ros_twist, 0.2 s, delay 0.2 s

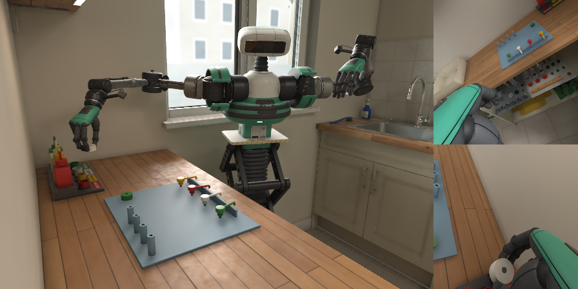R 254 -705 174, 0 0 -100, 87 -49 0, 31, tips 14 24 124, 23 70 125, 6 71 125, -10 42 56, -22 42 50. L 298 236 337, 0 0 -100, -46 89 0, 96, tips 15 12 123, 21 -106 124, 4 -106 125, -13 -107 122, -28 -104 102. Base. Camera 1295 -510 438, -94 23 -26, 24 97 0

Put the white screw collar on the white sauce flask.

right_twist: {linear: {x: -0.165, y: -0.163, z: 0.038}, angular: {x: 0.00, y: 0.01, z: 0.00}}
right_gripper: {position: 0.016}
right_thumb: {thumb_x: 0.000, thumb_y: 0.000, thumb_z: 0.000}
right_index: {index_x: 0.000, index_y: 0.000, index_z: 0.000}
right_middle: {middle_x: 0.000, middle_y: 0.000, middle_z: 0.000}
right_ring: {ring_x: 0.000, ring_y: 0.000, ring_z: 0.000}
right_little: {little_x: 0.000, little_y: 0.000, little_z: 0.000}
left_twist: {linear: {x: 0.000, y: 0.000, z: 0.000}, angular: {x: 0.00, y: 0.00, z: 0.00}}
left_gripper: {position: 0.096}
left_thumb: {thumb_x: 0.000, thumb_y: 0.000, thumb_z: 0.000}
left_index: {index_x: 0.000, index_y: 0.000, index_z: 0.000}
left_middle: {middle_x: 0.000, middle_y: 0.000, middle_z: 0.000}
left_ring: {ring_x: 0.000, ring_y: 0.000, ring_z: 0.000}
left_little: {little_x: 0.000, little_y: 0.000, little_z: 0.000}
cmd_vel: {linear: {x: 0.000, y: 0.000}, angular: {z: 0.00}}
